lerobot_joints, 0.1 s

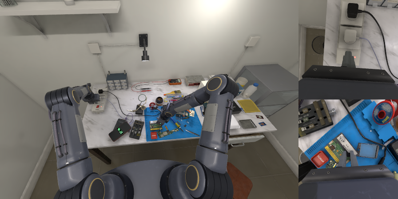R joints 14 59 14 106 -73 17 5, 472 -126 35, 16 24 -96, 83 -56 0, 12. L joints 9 65 -19 56 3 34 -20, 683 374 88, 34 4 -94, 0 -100 -4, 0. Torso joints 567. Base. Head -6 50. Camera 51 -8 827, 64 -7 -77, -10 -99 0
{"right_j1.pos": 14.4, "right_j2.pos": 58.8, "right_j3.pos": 14.0, "right_j4.pos": 106.2, "right_j5.pos": -72.9, "right_j6.pos": 16.9, "right_j7.pos": 5.2, "right_grip.pos": 11, "left_j1.pos": 9.4, "left_j2.pos": 65.2, "left_j3.pos": -19.1, "left_j4.pos": 56.5, "left_j5.pos": 2.9, "left_j6.pos": 33.8, "left_j7.pos": -19.6, "left_grip.pos": 0, "t1.pos": 567.2, "forward.pos": 0.0, "left.pos": 0.0, "turn_left.pos": 0.0, "pan.pos": -5.9, "tilt.pos": 50.0}

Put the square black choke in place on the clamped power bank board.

{"right_j1.pos": 14.8, "right_j2.pos": 57.3, "right_j3.pos": 15.3, "right_j4.pos": 107.0, "right_j5.pos": -71.6, "right_j6.pos": 18.1, "right_j7.pos": 4.2, "right_grip.pos": 7, "left_j1.pos": 9.4, "left_j2.pos": 65.2, "left_j3.pos": -19.1, "left_j4.pos": 56.5, "left_j5.pos": 2.9, "left_j6.pos": 33.8, "left_j7.pos": -19.6, "left_grip.pos": 0, "t1.pos": 567.2, "forward.pos": -0.2, "left.pos": 0.0, "turn_left.pos": 0.0, "pan.pos": -6.1, "tilt.pos": 49.9}
